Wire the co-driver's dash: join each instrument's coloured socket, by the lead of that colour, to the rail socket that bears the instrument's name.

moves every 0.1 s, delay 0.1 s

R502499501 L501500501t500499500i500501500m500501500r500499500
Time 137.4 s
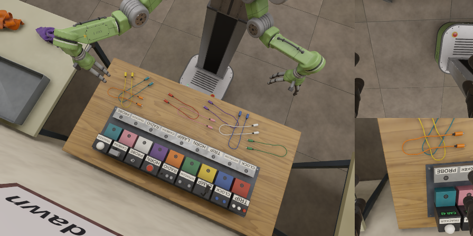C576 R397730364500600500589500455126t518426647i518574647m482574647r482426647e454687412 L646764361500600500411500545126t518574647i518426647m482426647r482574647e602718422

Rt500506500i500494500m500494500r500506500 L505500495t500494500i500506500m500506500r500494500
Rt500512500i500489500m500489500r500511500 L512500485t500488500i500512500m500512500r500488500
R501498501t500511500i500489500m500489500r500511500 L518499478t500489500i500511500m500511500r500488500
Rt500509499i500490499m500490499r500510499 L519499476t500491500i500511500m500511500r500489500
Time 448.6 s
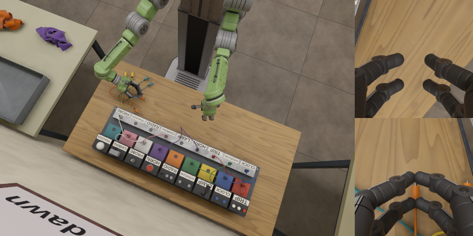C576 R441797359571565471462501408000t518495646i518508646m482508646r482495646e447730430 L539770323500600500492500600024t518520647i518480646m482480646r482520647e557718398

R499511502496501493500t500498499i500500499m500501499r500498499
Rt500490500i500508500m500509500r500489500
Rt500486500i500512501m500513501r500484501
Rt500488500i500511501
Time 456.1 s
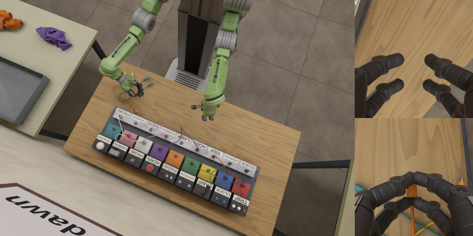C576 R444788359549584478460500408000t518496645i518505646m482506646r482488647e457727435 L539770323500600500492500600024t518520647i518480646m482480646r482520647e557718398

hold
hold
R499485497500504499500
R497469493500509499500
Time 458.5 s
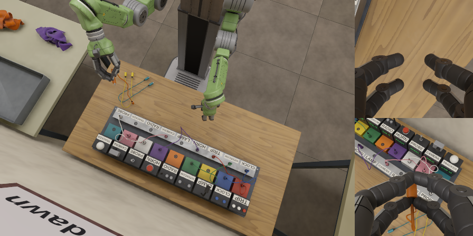C576 R433690339512579440402500480000t518496645i518505646m482506646r482488647e451697422 L539770323500600500492500600024t518520647i518480646m482480646r482520647e557718398

R500487500499503500500
R500495501
hold
hold
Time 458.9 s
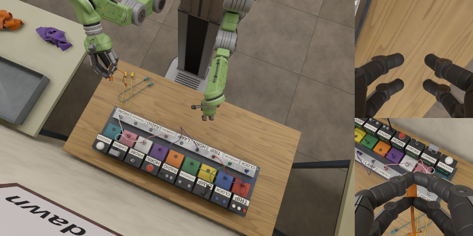C576 R432683339510579439401500485000t518496645i518505646m482506646r482488647e450693419 L539770323500600500492500600024t518520647i518480646m482480646r482520647e557718398

hold
hold
hold
B500503500
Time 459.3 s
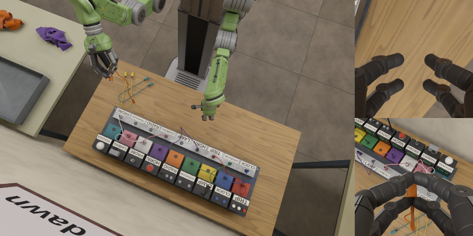C576 R432684339510579439401500485000t518496645i518505646m482506646r482488647e450693420 L539770323500600500492500600024t518520647i518480646m482480646r482520647e557718398

B500509500
B500516500
B500523500
B500531500
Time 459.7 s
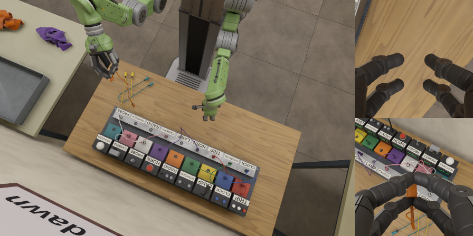C576 R434684338510579439401501485000t518496645i518505646m482506646r482488647e453694418 L541769322500600499492501600024t518520647i518480646m482480646r482520647e560718397

B500538500
B500544500
B500548500
B500553500
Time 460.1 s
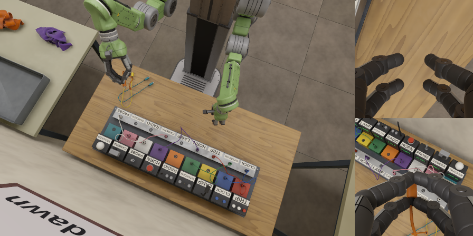C576 R448684332510579439401500485000t518496645i518505646m482506646r482488647e467694412 L555769316500600500492500600024t518520647i518480646m482480646r482520647e574718391

B500558500
B500562501
B500565501
B500567500
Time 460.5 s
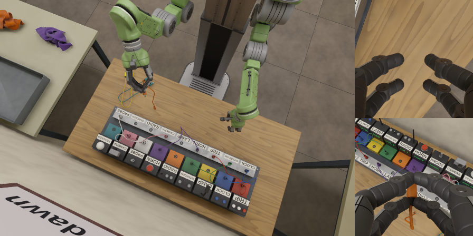C576 R469684322510579439401500485000t518496645i518505646m482506646r482488647e488694403 L576769307500600499492501600024t518520647i518480646m482480646r482520647e595718381

B500569500
B500570500
B500570500
B501569500
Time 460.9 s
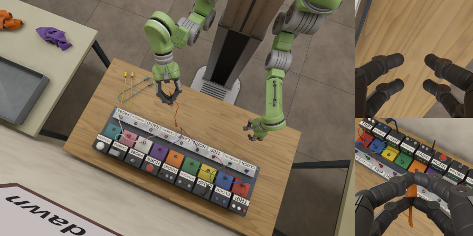C576 R496684311510579439401500484000t518496645i518505646m482506646r482488647e514694392 L603770295500600500492500600024t518520647i518480646m482480646r482520647e621718370

B501567501
B500565501
B500562500
B500559500
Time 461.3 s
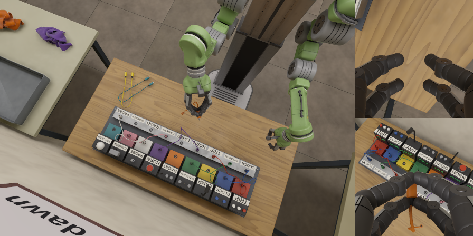C576 R522684299510579439401500484000t518496645i518505646m482506646r482488647e540694380 L629770284500600500492500600024t518520647i518480646m482480646r482520647e647718359

B500554500
B500549500
B500543500
B500537500
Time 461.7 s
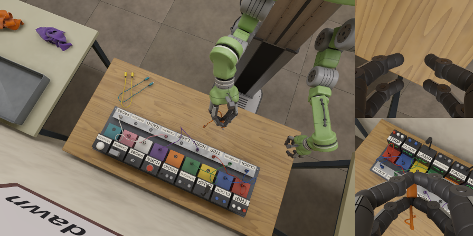C576 R543683290510579439401500484000t518496645i518505646m482506646r482488647e561694371 L650770275499600500492500600024t518520647i518480646m482480646r482520647e668718350

B500531500
B500525500
B500518500
B500510500
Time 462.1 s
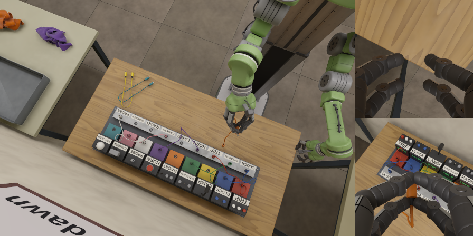C576 R556684285510579439401500484000t518496645i518505646m482506646r482488647e573694366 L662770269500600500492500600024t518520647i518480646m482480646r482520647e680718344

hold
hold
hold
hold
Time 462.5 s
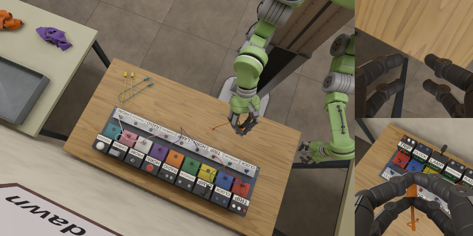C576 R558684284510579439401500484000t518496645i518505646m482506646r482488647e575694365 L664770269500600500492500600024t518520647i518480646m482480646r482520647e682718343

hold
hold
hold
hold
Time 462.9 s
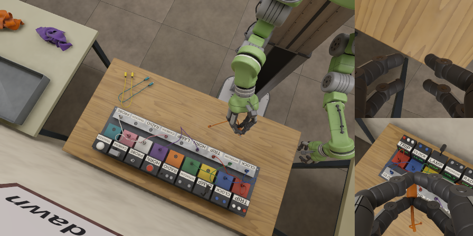C576 R557684284510579439401500484000t518496645i518505646m482506646r482488647e575694365 L664770269500600500492500600024t518520647i518480646m482480646r482520647e682718343

hold
hold
hold
hold
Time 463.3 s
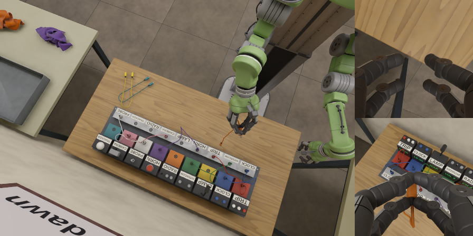C576 R557684284510579439401500484000t518496645i518505646m482506646r482488647e575694365 L664770269500600500492500600024t518520647i518480646m482480646r482520647e682718343

hold
hold
hold
hold
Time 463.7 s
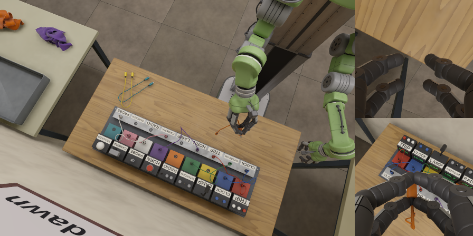C576 R557684284510579439401500484000t518496645i518505646m482506646r482488647e575694365 L664770269500600500492500600024t518520647i518480646m482480646r482520647e682718343

hold
hold
hold
hold
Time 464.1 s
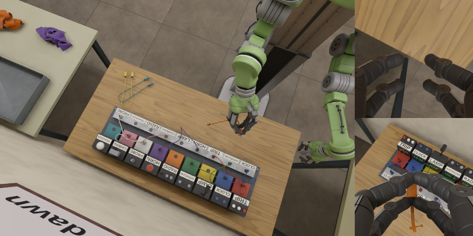C576 R557684284510579439401500484000t518496645i518505646m482506646r482488647e575694365 L664770269500600500492500600024t518520647i518480646m482480646r482520647e682718343

R492499509499503500500
R482500516497506500500e492511505 Le500499499
R472500524496508500500
R466500529496510500500
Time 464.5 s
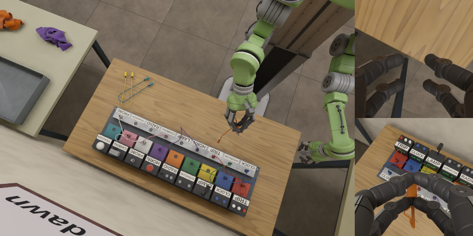C576 R554684287507578438401500488000t518496645i518505646m482506646r482488647e574696366 L664770268500600500492500600024t518520647i518480646m482480646r482520647e682718343

R461499533495512500500
R458500535494513500500
R457500536494514500500
R457501536495514500500
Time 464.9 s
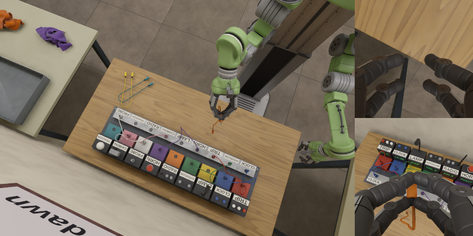C576 R538684299497573431400500504000t518496645i518505646m482506646r482488647e570701374 L664769269500600500492500600024t518520647i518480646m482480646r482520647e682718343

R457501536495514501500
R458501535495513502500
R458503535496511502500
R458507534497508501500
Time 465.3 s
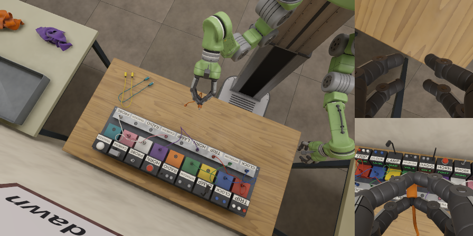C576 R520684313483567428403500523000t518496645i518505646m482506646r482488647e566706383 L664770269500600500492500600024t518520647i518480646m482480646r482520647e682718343

R459515532501501500500
R462523528504493499500
R469527522507487499500
R475529516509484499500
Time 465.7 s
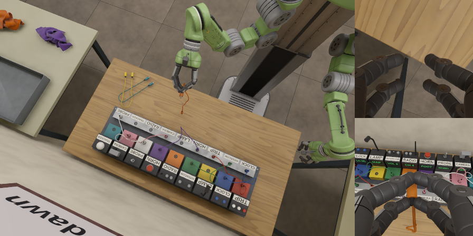C576 R503690326482567428403501525000t518496645i518505646m482506646r482488647e560707389 L664769269500600500492500600024t518520647i518480646m482480646r482520647e682718343

R480528513510482500500
R483527512510482500500
R485527511509483500500
R485528511509483501500
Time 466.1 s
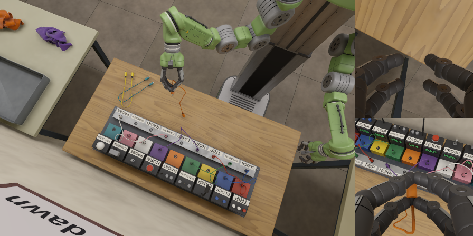C576 R493702332500576435400500500000t518496645i518505646m482506646r482488647e552701390 L664770269500600500492500600024t518520647i518480646m482480646r482520647e682718343

R485527511509482502500
R485527511510482503500e484483495 Le500501499
R485527511510482503500e485484494
R485528511509483504500
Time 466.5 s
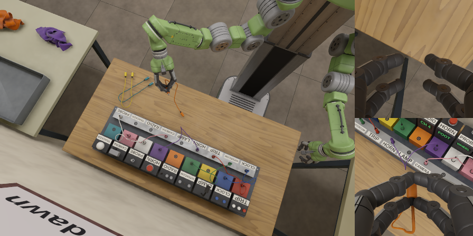C576 R487715337514584448403500475000t518496645i518505646m482506646r482488647e545696388 L664769269500600500492500600024t518520647i518480646m482480646r482520647e682718343

R486528511509483504500
R486528511509483505500
R486526511508482506500
R487527510508482506500
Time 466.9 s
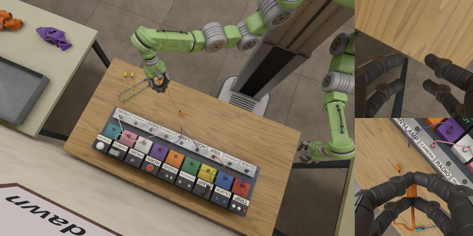C576 R480727342521591463413501451000t518496645i518505646m482506646r482488647e538694385 L664769269500600500492500600024t518520647i518480646m482480646r482520647e682718343

R488526508508483507500
R489526506508483508500
R490525503507483509500
R491524500507483509500
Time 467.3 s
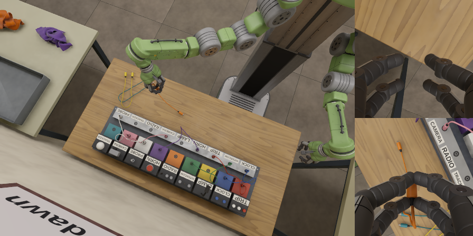C576 R475739345520596479428500431000t518496645i518505646m482506646r482488647e533698382 L664769269500600500492500600024t518520647i518480646m482480646r482520647e682718343

R492523498507483510500
R493522495507483510500
R495522493506484511500
R496521490506484511500
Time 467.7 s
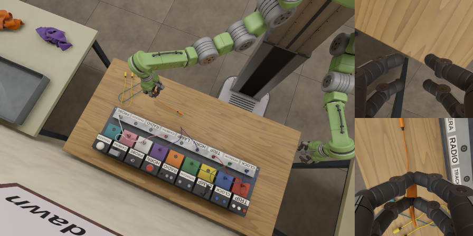C576 R470749345512599493447500415000t518496645i518505646m482506646r482488647e532708377 L664769269500600500492500600024t518520647i518480646m482480646r482520647e682718343

R496520488505484512500
R497518485504484513500
R499519482504485513500
R499518479504485513500
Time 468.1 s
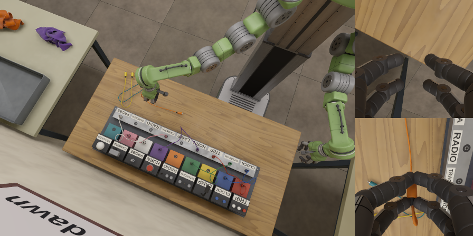C576 R467758340496600501468500405000t518496645i518505646m482506646r482488647e536718372 L664769269500600500492500600024t518520647i518480646m482480646r482520647e682718343

R500516476503485514500
R501516473502485515500
R502516472501485515500
R501516471500485515500
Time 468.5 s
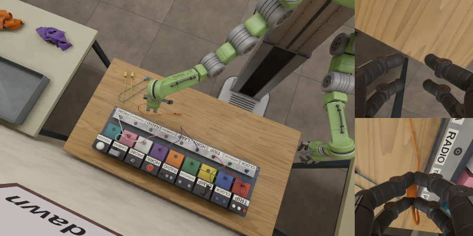C576 R466765330477597503488500401000t518496645i518505646m482506646r482488647e543724368 L664769269500600500492500600024t518520647i518480646m482480646r482520647e682718344

R501517471499485515500
R501519471499485515500
R500521471498486514500
R500524472497487513500
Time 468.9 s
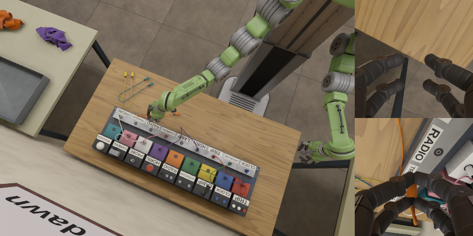C576 R465772318457590496510501400000t518496645i518505646m482506646r482488647e551731367 L664769269500600500492500600024t518520647i518480646m482480646r482520647e682718344

R500526479497490510500
R500526487498494506500
R500523494
R500517498
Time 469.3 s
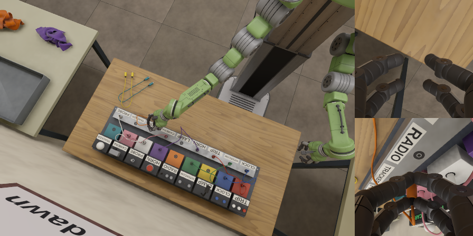C576 R464782308446583487524501403000t518496645i518505646m482506646r482488647e556734367 L664770269500600500492500600024t518520647i518480646m482480646r482520647e682718344

R501510500
hold
hold
hold
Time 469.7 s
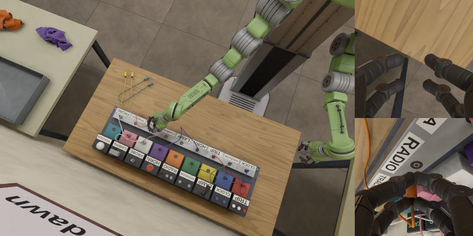C576 R464788307446583487524500403000t518496645i518505646m482506646r482488647e556734367 L664769269500600500492500600024t518520647i518480646m482480646r482520647e682718344

hold
hold
R501498500
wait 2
R501499500
hold
R502499501
R507498501
R512499501
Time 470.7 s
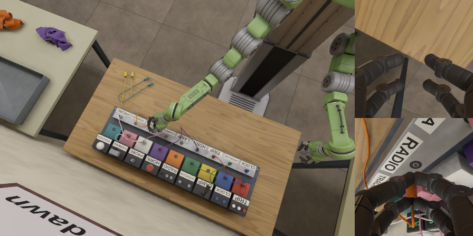C576 R464787307446583487524500403000t518496645i518505646m482506646r482488647e556734367 L664770269500600500492500600024t518520647i518480646m482480646r482520647e682718344

R511506501
R505513501
R501512501
R499506499
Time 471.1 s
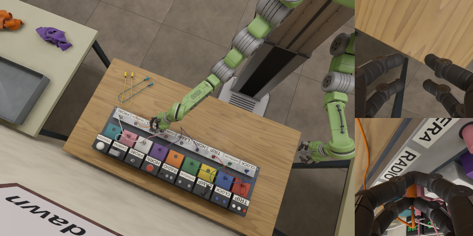C576 R467791307446583487524500403000t518496645i518505646m482506646r482488647e558736368 L664769269500600500492500600024t518520647i518480646m482480646r482520647e682718344

R493501495
R489499492
R492498495
hold
